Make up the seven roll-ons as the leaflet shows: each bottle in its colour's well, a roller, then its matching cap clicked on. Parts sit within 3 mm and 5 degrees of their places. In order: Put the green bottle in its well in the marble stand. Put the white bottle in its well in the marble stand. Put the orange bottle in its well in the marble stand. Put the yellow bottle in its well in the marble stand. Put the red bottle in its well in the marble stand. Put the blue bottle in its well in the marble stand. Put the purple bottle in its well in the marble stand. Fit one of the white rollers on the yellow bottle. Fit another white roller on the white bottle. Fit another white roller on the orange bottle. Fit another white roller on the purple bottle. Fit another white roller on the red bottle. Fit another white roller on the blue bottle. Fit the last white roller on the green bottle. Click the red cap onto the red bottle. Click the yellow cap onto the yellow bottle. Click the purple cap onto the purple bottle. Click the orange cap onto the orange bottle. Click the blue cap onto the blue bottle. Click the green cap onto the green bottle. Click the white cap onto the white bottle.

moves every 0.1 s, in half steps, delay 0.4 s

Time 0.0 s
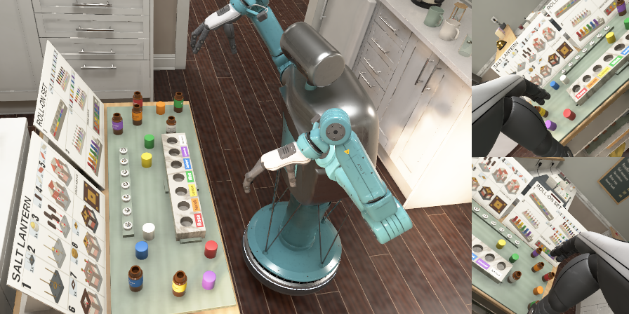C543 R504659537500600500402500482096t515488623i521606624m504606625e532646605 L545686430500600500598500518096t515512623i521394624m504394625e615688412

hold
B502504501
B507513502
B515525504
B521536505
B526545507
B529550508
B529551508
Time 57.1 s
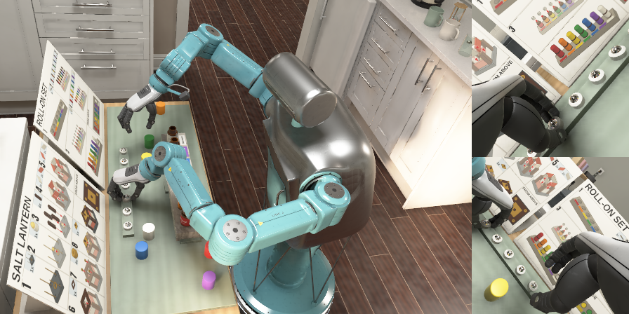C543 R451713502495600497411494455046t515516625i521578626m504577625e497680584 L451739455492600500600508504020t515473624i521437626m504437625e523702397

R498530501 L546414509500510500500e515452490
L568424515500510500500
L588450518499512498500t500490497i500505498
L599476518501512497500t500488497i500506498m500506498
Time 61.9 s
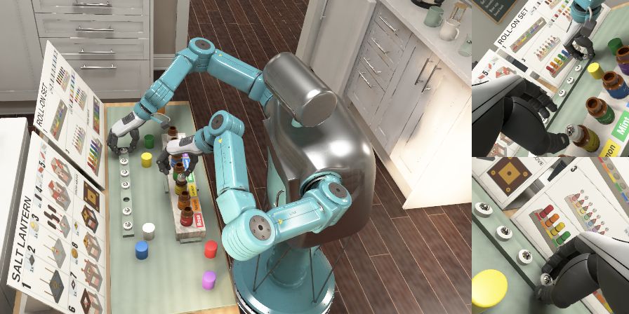C543 R440738502494600497408493461021t516527624i521563626m504563626e493692582 L484712459493600497599506489039t515480624i522426626m504426626e531686390

R500484500i500488496 L427560458503490501500e493530499
R503462501t500514496i499487496m500493497 L446580468501490502500
R509434504500498500500t500511497i499490497m500494498e509468504 L470578482502492503500
R520416507500494500500t500509498i499493498m501495499e515460510 L486564492
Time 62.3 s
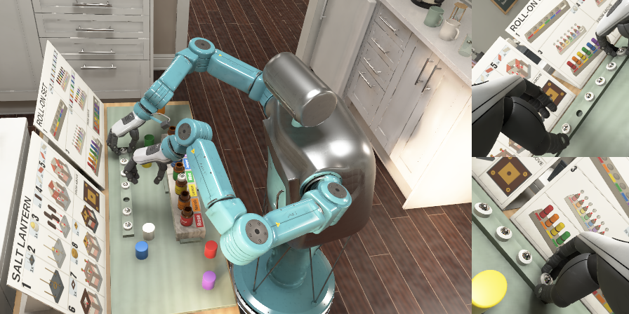C543 R440738502494600497408493461018t516530624i521563626m504563626e493692582 L464713448493600499600507497039t515480624i522426626m504426626e530689390

R543414515500490500500t500510498m501496499e523460524 L497536499501498502500
R565424523500488500500 L500514500
R584446531500488500500t501512497 L501502502
R595472535502488499500t501514496i499492497
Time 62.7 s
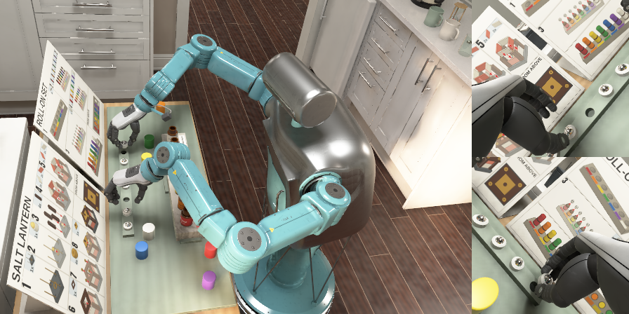C543 R442729503494600497409493460016t516530624i521561625m504562625e494688582 L454728443493600500600507503039t515480624i522426626m504426626e529697389

R600490536502490499500t501515495i499491497m500495498
R600498536502490499500t501516495e541500557
R584504531501492497500e536500544
R560508522501494497500i500490497
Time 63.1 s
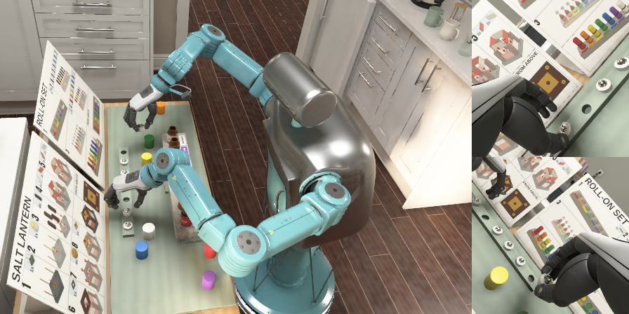C543 R456715508494600496412492452017t516529624i521561625m504562625e499682590 L454731443493600500600507504039t515480624i522426626m504426626e529699389

R532508512
Rt501513496i500492497
R502500499t500510497i499494498m500496498
hold
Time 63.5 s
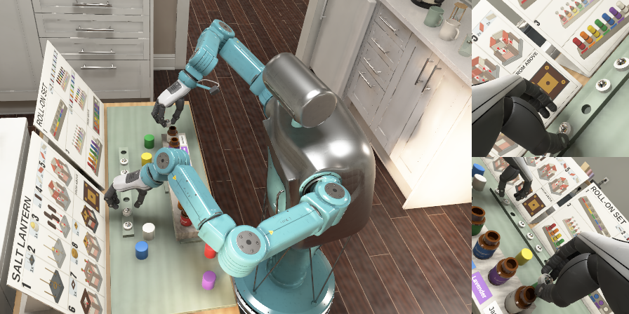C543 R475715515494600496416493447016t516530624i521561625m504562625e507682601 L454731443493600500600507504039t515480624i522426626m504426626e529699389

R500500500
R500502500t501514496i500492497
R499504498t501515496i500491497m501495498
R501510497
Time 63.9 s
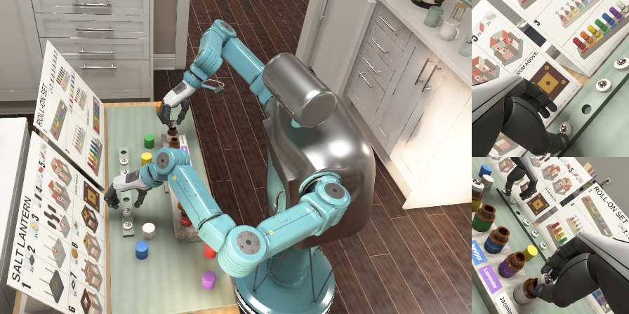C543 R478715516494600497416494446017t516530624i521560625m504562625e509683603 L454731443493600500600507504039t515480624i522426626m504426626e529699389

R502516499
R500520500
R500522500
R500522500
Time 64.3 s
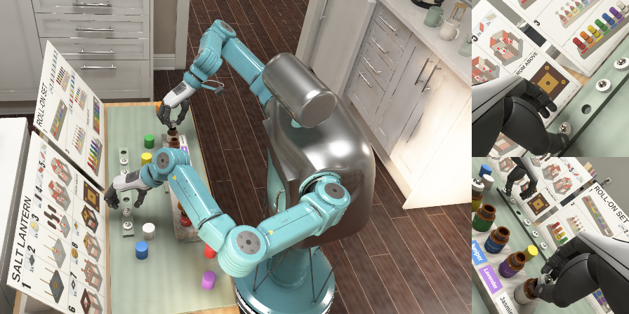C543 R478716515495600497416494446016t515530624i521560625m504562625e509683602 L454731443493600500600507504039t515480624i522426626m504426626e529699389

R500520500t501516495i499491497
R500522500t502518495i499490497
Rt502520493i499489496m500494498
R501510502i499487496m500493498
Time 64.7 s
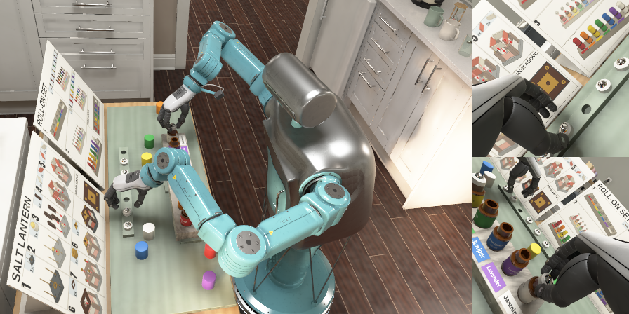C543 R478719515494600496416493446016t515530624i522560625m504562625e508684603 L454731443493600500600507504039t515480624i522426626m504426626e529699389

R500496500
R500486500
hold
Rt501514496i499491497m500494498
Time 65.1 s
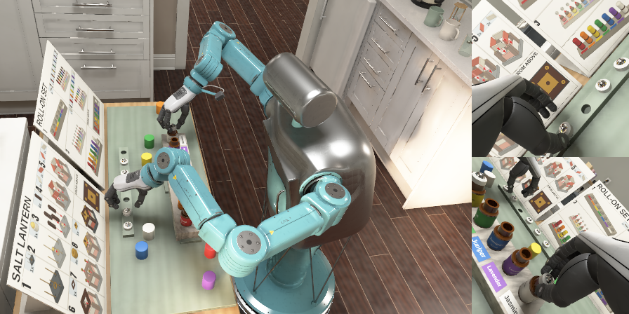C543 R478720515494600496416493446015t515531624i521560625m504562625e508685603 L454731443492600500600508504039t515480624i522426626m504426626e529699389

Rt501513496
hold
hold
R500502500t500508498i500495498m501497499 L500518500t500495500i499506500m501506499
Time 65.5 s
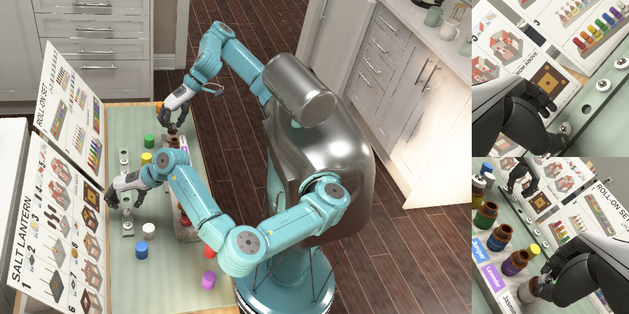C543 R478718515495600497416494446015t515531624i521560625m504562625e508684603 L454731443493600500600507504039t515480624i522426626m504426626e529699388

R498506501t500501500i500499500m500499500 L498534501
R498506501t500499500i500501500m500501500 L500536500t500495500i500506500m500506500
R500502500t500499500i500502500m500502500 L500530500t500496500i500506500m500505500
Rt500499500i500502500m500503500 L500516500t500496500i500506500m500505500
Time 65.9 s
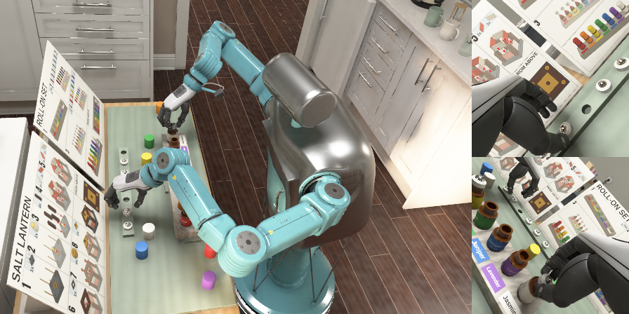C543 R478718515495600497416494446016t515530624i521560625m504562625e508684603 L454731443492600500600508504039t515480624i522426626m504426626e529699389

Rt500498500i500503500m500503500 Lt500496500i500506500m500505500
Rt500493500i500510500m500508500 L500502500t500496500i500506500m500505500
R500496500t500491500i500511500m500509500 Lt499500500i500506500m500505500
R497480499t500493500 Li500501500m500505500
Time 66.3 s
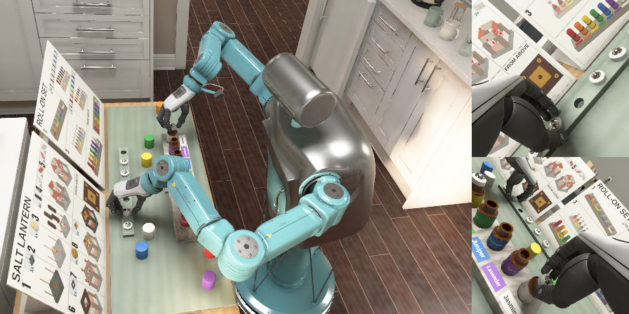C543 R478719515495600497416494446020t515528624i521562626m504564626e508685603 L454738443493600500600507504026t516474624i521434626m504433625e529703388

R492460493t500497500e500478491 Lt500494499i500505498m500501499
R471454477500504500500e487470473 Lt501487497i500508497m500502498
R445460459500508500500e473468451 Lt501482495i499512496m500504497
R428478448500508500500 Lt501485495m500506497
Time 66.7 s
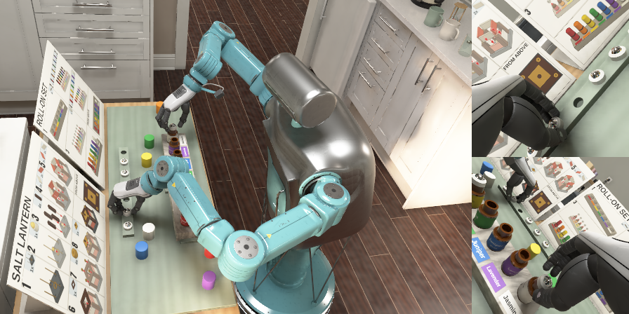C543 R478718515495600497416494446036t515521624i521571626m504572626e508684603 L454738443492600500600508504020t515473625i521438627m504438626e529703388

R422492442498508501500 L500498500i499514495m500507498
R419506440498510501500 L502482499t500487496
R419516440501510502500 L502460499
R426534445501510502500 L510432501500504500500
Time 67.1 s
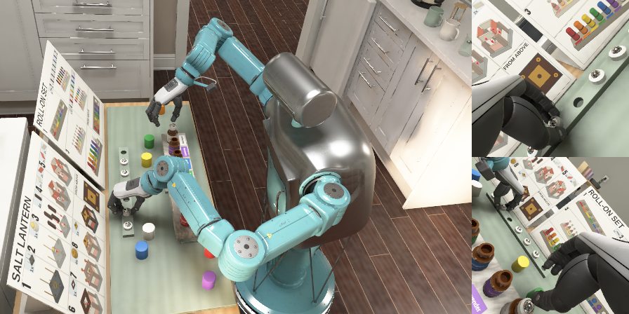C543 R470710510495600497414494449040t515519624i521574626m504574626e505679597 L454739443492600500600508504017t516470624i521438626m504438625e529703388

R434552452499508503500e472518445 L523414504500508500500t500490498i500508498m501504499
R450574464499508503500e479524462 L546416509500510500500e517452489
R467584477499508503500 L569426510500512500500
R484574488498506501500 L589448512500512500500t500488497m500504498
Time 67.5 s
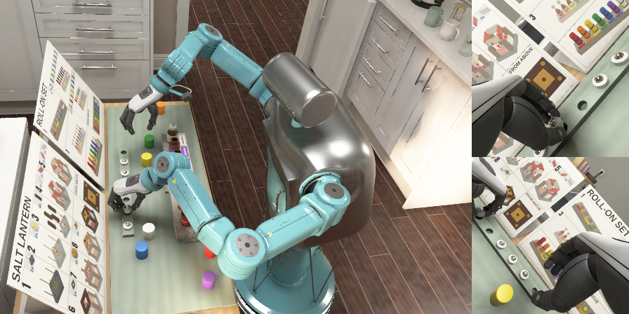C543 R453711497495600497411494455040t515519624i521574626m504574626e497678582 L454733443493600500600507504016t516470624i521440625m504439625e529702388

R493554495498504501500 L600472515499512498500t500486496i499509497
R499530498 L605490517501510497500t501484495m500505497
L604498515501510497500i499510496
L586506512499508498500e529492477
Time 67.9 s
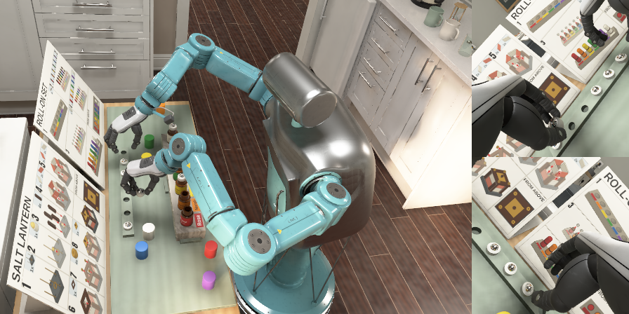C543 R444726491494600498409494460040t515519624i521574626m504574626e492683572 L465716444492600500600508496017t515471624i522440626m504439626e532693386

L560508510499506498500
L531508506
L510504501t501487496i499508497m500505498
L503502501502500499500t501489497i499507498m500504499
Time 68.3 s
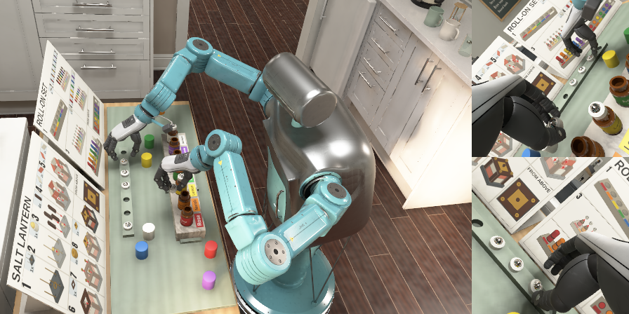C543 R443731490494600497408493461040t515519624i521574626m504574626e490686572 L487714447492600501599508488016t515470624i522441625m504439625e539691379

L500500500
hold
L498502501t502486496i499509497m501505498
L501504502t502485496i499510497
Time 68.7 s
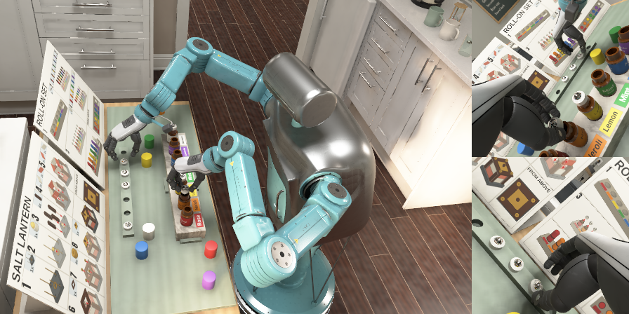C543 R443732490494600497408493461040t515519624i521574626m504574626e490686572 L493715448493600501599507487016t515471624i522441625m504439625e542690377

L502510503
L501516502
L500522500
L500522500
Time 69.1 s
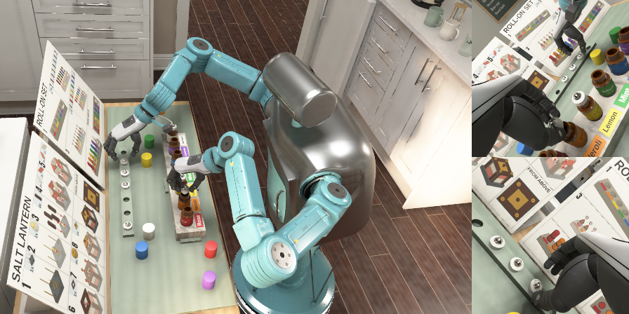C543 R443731490494600497408493461040t515519624i521574626m504574626e490686572 L493716448493600501599507487016t515471624i521440626m504438625e542691377

L500520500
L500522500t502483495i499511496m500506498
R497502499 L500522500t502481494i499512495
L500520500t502479493i499514494
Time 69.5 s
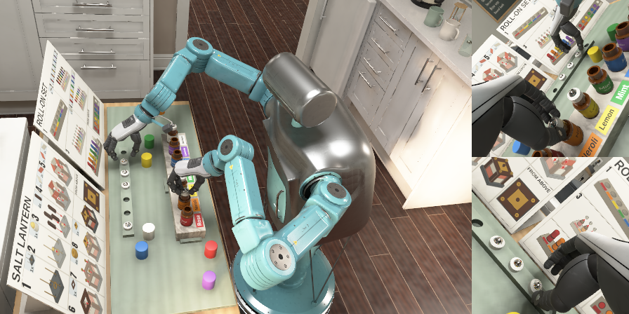C543 R443731490494600497408493461040t515519624i521574626m504574626e490686572 L493719449493600501599507487016t515471624i521440626m504439625e542692377

L500512500m500507498
L500494500i499513495
L500488500
L500490500
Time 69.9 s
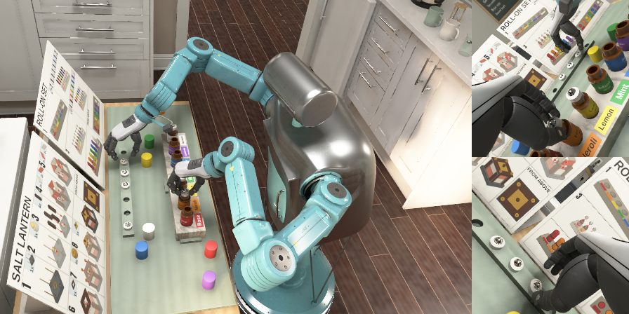C543 R443731490494600497408493461040t515519624i521574626m504574626e490686572 L493720449492600502599508487015t515470624i521441625m504439625e542693377

Lt501486496i499509497m501505498
hold
hold
R500516500t500504500i500496500m500496500 L500502500t501489497i499507497m500504498
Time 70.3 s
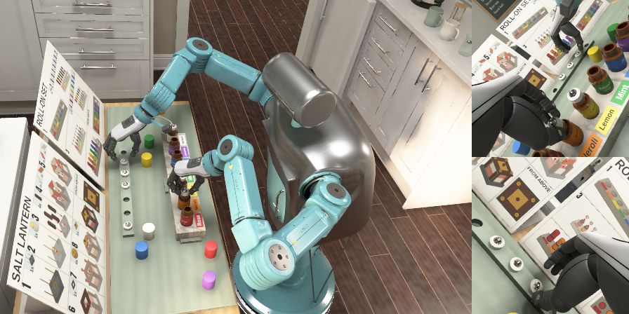C543 R443732490494600497408493461040t515519624i521574626m504574626e490686572 L493718449493600501599507487015t515470624i522441625m503439625e541692377

R500532500t500506500i500494500m500494500 L500506500t500496499i500503499m500501499
R500536500t500506500 Lt500501500i500499500m500499500
R500528500t500505500i500494500m500494500 Lt500501500i500499500m500499500
R502518499t500504500i500494500m500494500 L500500500t500502500i500498500m500498500
Rt500504500i500494500m500494500 Lt500502500i500498500m500498500
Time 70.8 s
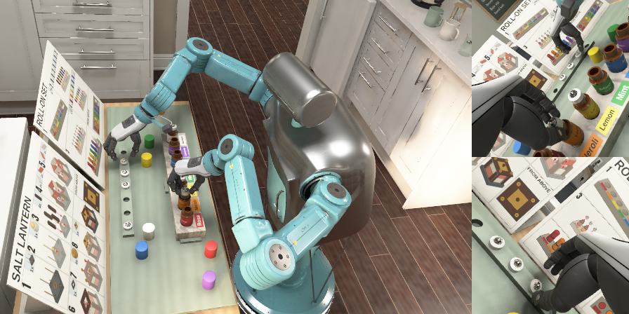C543 R443732490494600497408493461039t515520624i521573626m504574626e490687572 L493718449493600501599507487016t515470624i522441625m504438625e541692377

Rt500504500i500494500m500494500 Lt500505500i500493500m500493500
R500500500t500499500i500493500m500494500 L500496500t500509500i500488500m500490500
Ri500498500m500496500 L497476499500498500500t500506500
Rt500507498i499495498m501497498 L488456495500496500500
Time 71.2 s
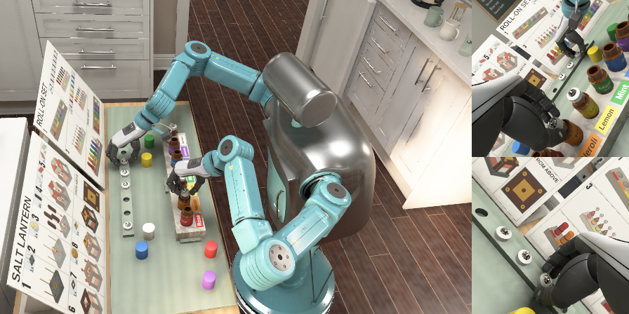C543 R443739490494600497408493461024t515527624i521566626m504566626e490690572 L493719449493600501599507487020t515473624i522439625m504437625e541693377

Rt501514496i499492496m501496497 L456460479500490500500i499498500
Rt501518495i499489495m501494496 L424478462500482500500e491490509
Rt501515496i499488496 L407494451500478500500
R503498501 L403502449498478501500
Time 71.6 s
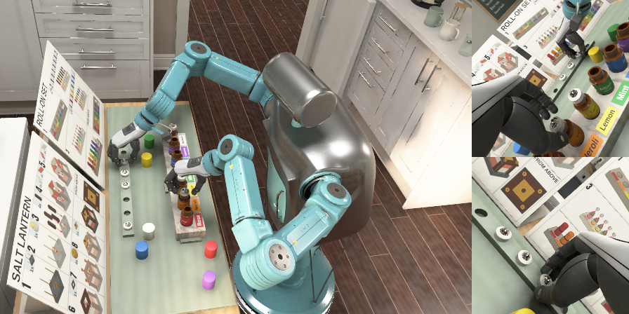C543 R443738490494600497408493461020t515526625i521561627m504561627e490690572 L493717449493600501599507487037t515480624i522428625m504428625e541692377

R503482501e503482498 L404518450498480501500
R503460501t500513497i500487496m500492497 L409536455499480503500
R511432503500496500500 L427560463499478503500
R520416507500492500500t500512497i500491497m500495498 L446580473499478503500
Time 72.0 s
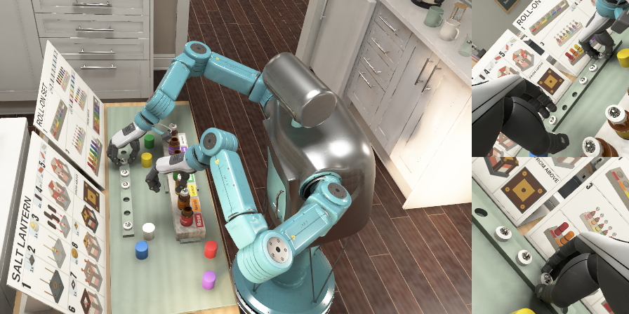C543 R443739490494600497408493461017t516530624i521562625m504562626e490690572 L479711442494600501600507498039t515480624i521426625m504426625e539689380

R543414515500490500500t500511497i500494498m500497499 L469578485501484502500e492532502
R567426522500488500500 L488562495501490502500e499522498
R586450528500488500500t501512497 L499534498
R597472531502488499500t501513496i499492497m501495498
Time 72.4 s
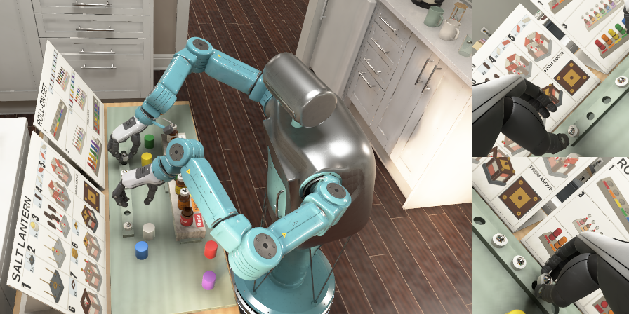C543 R444731491494600497409493460016t515529624i521560625m504561625e491685572 L461718432494600499599506514039t515480624i521426625m504426625e534694383

R603490532501490497500t501515496i499491497e528486546
R600498532501490497500t501515495e529488548
R582506528502492499500
R558508518500494500500
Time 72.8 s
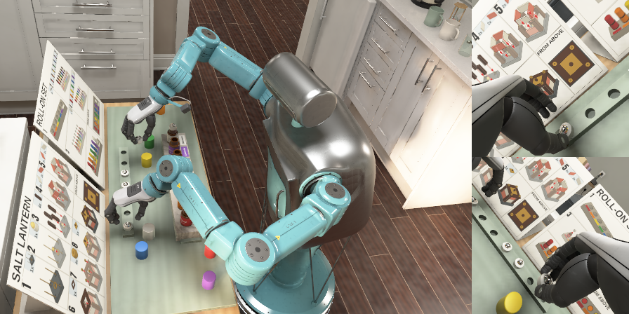C543 R457716495493600496412492453017t515529624i522560625m504561625e496679580 L457731430493600499597507522039t515480624i521426625m504426625e533699383

R530508509
R511504503
R503500501501500497500
R500500500
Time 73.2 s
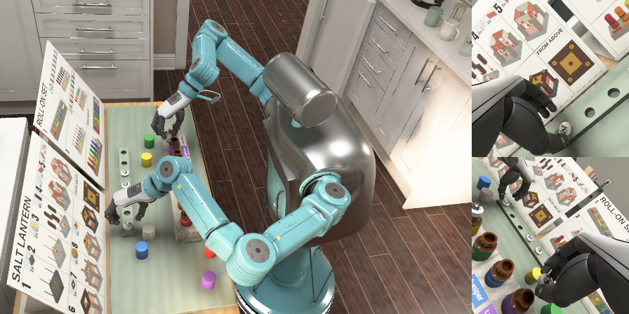C543 R477714501494600496416493447016t515529624i522560625m504561625e501677589 L457731430493600499597507522039t515480624i521426625m504426625e534699383

hold
R499502498t502519494i499488495m500493497
R499504498t502520493
R498510501t502521493i499487495m500492497
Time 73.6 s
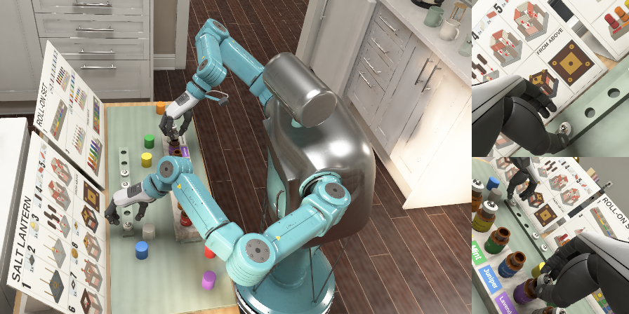C543 R481715502494600496416493446016t515529624i522560625m504561625e502677591 L457731430493600499597507522039t515480624i521426625m504426625e534699383

R498518501t502518495i499489497m500493498
R500522500t502514496i499491497m500494498
R502522499
R500520500
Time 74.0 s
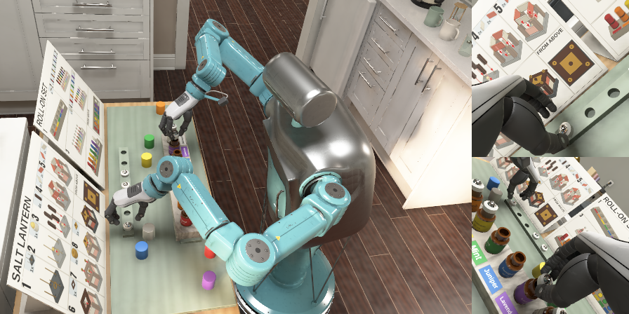C543 R481716502495600496416493446016t515530624i522560625m504561625e502677591 L457731430493600499597507522039t515480624i521426625m504426625e534699383

R501522502t502517495i499489496
R499522503t502519494i499488496m501494498
Rt502521494i499487496m501493498
R500510500i499487495m501493497 L498502501
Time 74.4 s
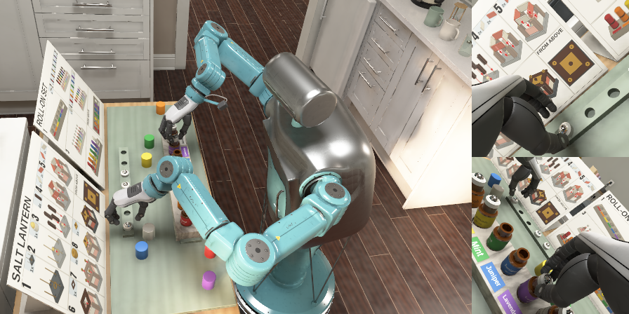C543 R481719502494600496416493446016t515530624i521560625m504561625e501679591 L457731430493600499597507522039t515480624i521426625m504426625e534699383

R500494500
R500488500
hold
Rt501515496i499491497m500495498
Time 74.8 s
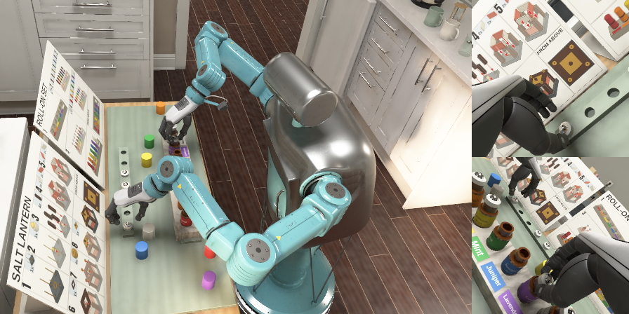C543 R481720502494600495416492446015t515530624i521560625m504561625e501680591 L457731430493600499597507522039t515480624i521426625m504426625e534699383

R500498500
hold
hold
R500502500t501508498i500495499m500497499 L500516500t500495500i500505500m500505500
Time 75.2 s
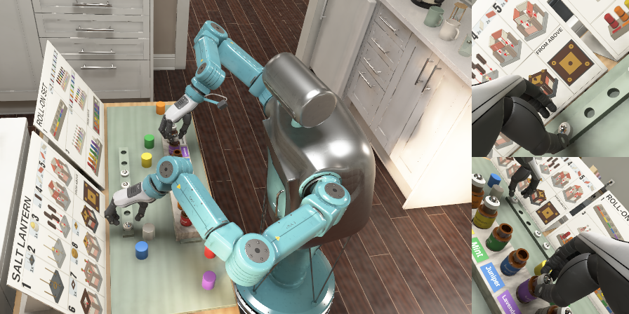C543 R481718502495600496416494446016t515530624i521560625m504561625e501679591 L457732431493600499597507522039t515480624i521426625m504426625e533699383

R498504501t500499500i500499500m501500500 L499532498
R498504501i500501500m500501500 L499536498t500495500i500505500m500505500
R500502500t500498500i500501500m500502500 L500530500t500496500i500505500m500505500
Rt500499500i500502500m500502500 L501518502t500496500i500505500m500505500
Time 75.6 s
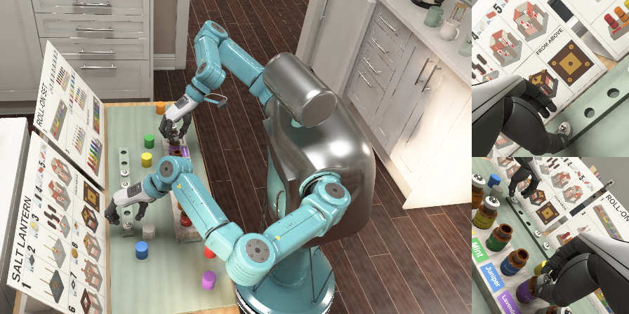C543 R481718502495600496416494446016t515529624i521560625m504561625e501679591 L457731431493600499597507522039t515480624i521426625m504426625e533699383

Rt500498500i500503500m500503500 Lt500496500i500505500m500505500
Rt500493500i500510500m500509500 Lt500496500i500506500m500505500
R500496500t500493500i500511500m500510500 Lt500501500i500506500m500505500
R497478499e505486497 Li500506500m500501500
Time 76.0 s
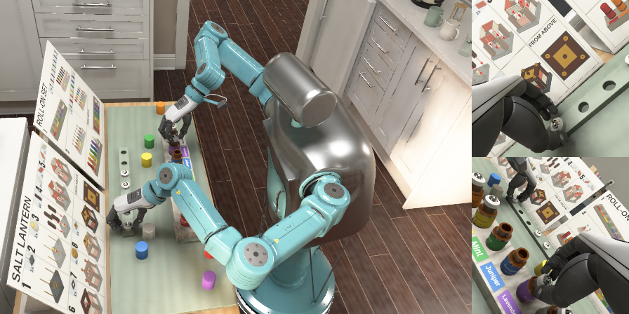C543 R480719502495600496416493446020t515527625i521562626m504562626e501679591 L456738430493600499597507522028t515475624i521432626m504432625e534702383

R493460495500502500500e505478493 Lt500496499i500502499m500502499
R470456478500504500500e496474472 Lt501488497i500504498m501503498
R446462461500506500500 Lt502483496i500507497m501505498
R429478450500508500500 Lt502484496i499509497m501506498
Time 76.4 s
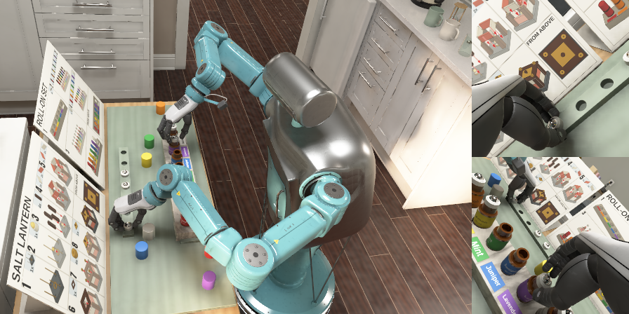C543 R481719502495600496416493446033t515522625i521570626m504570626e501679591 L457739431493600499597507522020t515472625i521438626m504436626e534703383

R422494445500510500500 L500498500i499511496m500507497
R416506444501510502500 L500482500
R418516443499508503500 L502460499500502500500
R425534448499508503500e479512436 L510432501500508500500
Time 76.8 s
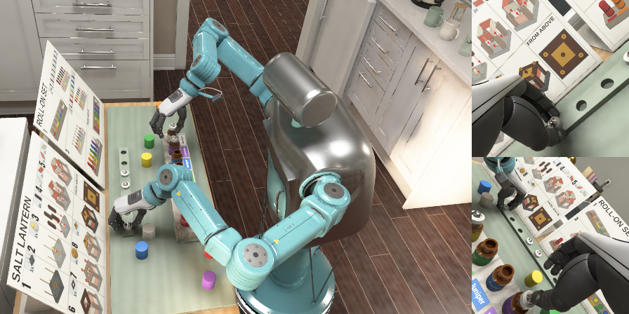C543 R474710498495600496415494448039t515520625i521574626m504574626e500674585 L457739431493600499597507522017t515470624i521439625m504437626e534703383

R435552456498510501500 L523416504500516500500
R452572467498510501500 L547414506500520500500
R467584477499508503500 L570426507500522500500e537464472
R484574488499506503500 L590450510500522500500e549474464
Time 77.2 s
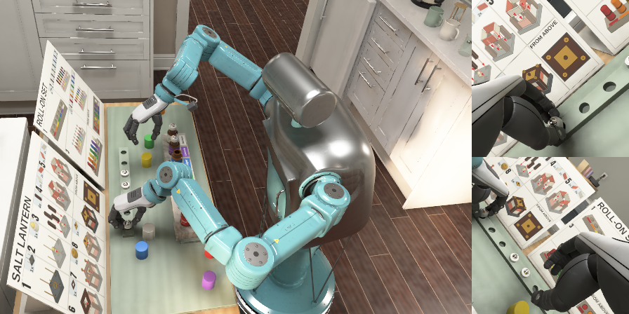C543 R457711486495600497412494454039t515520625i521574626m504574626e494675571 L457735430493600499597507521016t515470624i521439625m504438625e534701383

R494554494 L603472512499522498500
R499528498 L610490512499522498500
R500512500 L605500513501522497500
L585506510501518497500
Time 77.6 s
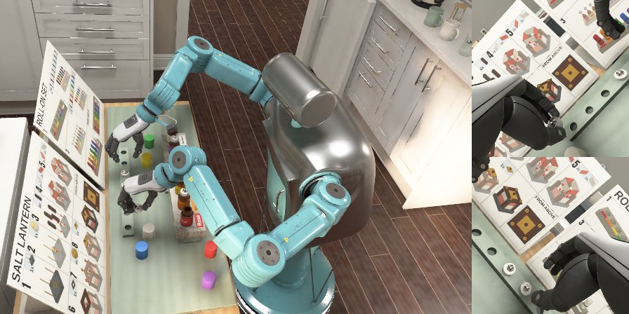C543 R446724479494600497409494459039t515520625i521574626m504574626e490681561 L466718432492600500599508508016t515470624i521440625m504438625e538694379

L561508507501510497500
L532508505501504497500
hold
hold
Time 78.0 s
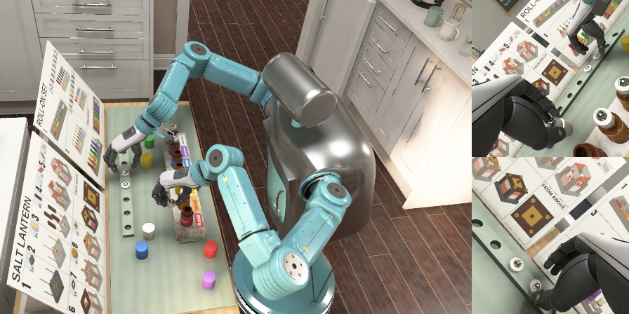C543 R446732478494600497408493461039t515520625i521574626m504574626e489684561 L488714434492600501599508492016t515470624i521440625m504438625e550693371

hold
hold
L500504500t501483494i500511496
L500508500t502481494i499513496m500506498
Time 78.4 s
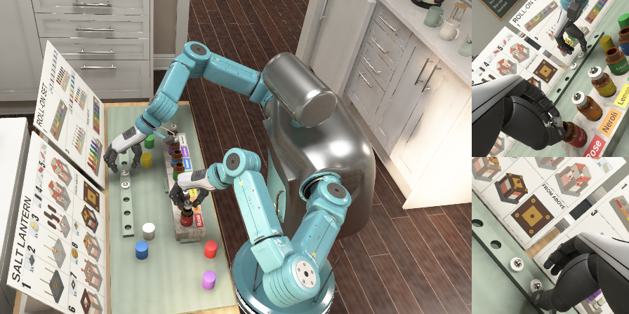C543 R446732478494600497408493461039t515520625i521574626m504574626e489684561 L496715435493600501599507487016t515470624i521440625m504438625e554694369

L500514500t502480493m500507498
L500518500
L500522500i500514495
L500522500
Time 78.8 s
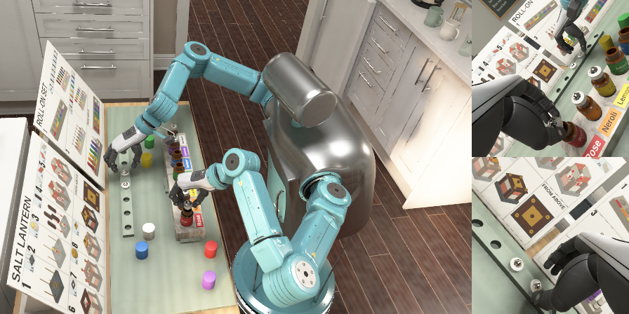C543 R446732478494600497408493461039t515520625i521574626m504574626e489684561 L496716435493600501599507487016t515470624i521440625m504438625e554694369

L502520499
L502522499
L500522500
L499518498499502498500
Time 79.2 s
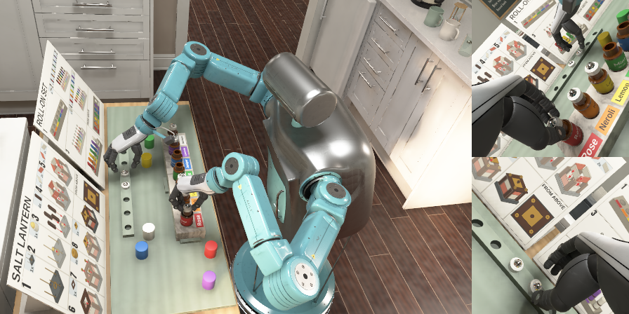C543 R446731478494600497408493461039t515520625i521574626m504574626e489684561 L496719435493600501599507487015t515469624i521440625m503438625e554696368

L499504498e503496498
L499490498e501486502
L500488500
hold
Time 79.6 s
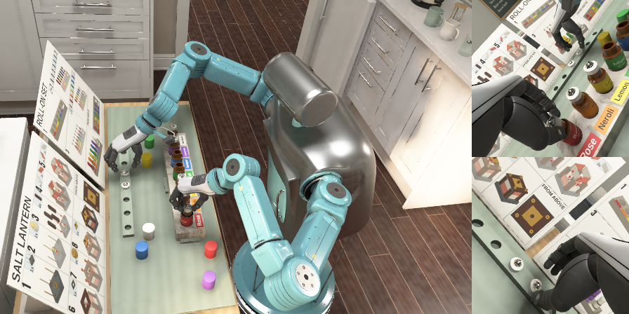C543 R446731478494600497408493461039t515520625i521574626m504574626e489684561 L496720435492600501599508487014t515469623i522441625m503438625e555696368

hold
hold
hold
R500516500t500507500i500494500m500494500 L500504500t501490498i499506498m501504499
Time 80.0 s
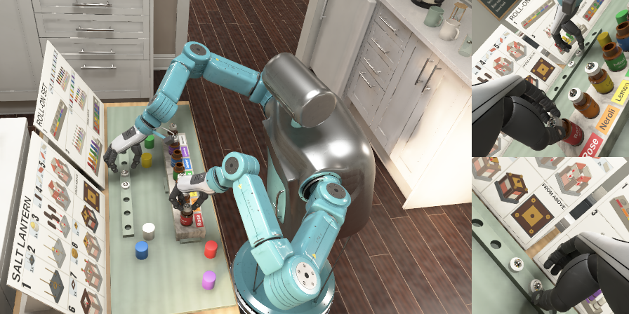C543 R446732478494600497408493461039t515520625i521574626m504574626e489685561 L496718435493600501599507487015t516469624i522441625m503438625e555695368

R500532500 L500508500t501500500i500501500m500501500
R500536500i500494500m500494500 Lt500501500i500499500m500499500
R500530500t500506500i500493500m500494500 Lt500501500i500498500m500498500
R500518500t500505500i500494500m500494500 Lt500501500i500498500m500497500
Rt500505500i500493500m500494500 Lt500502500i500497500m500497500
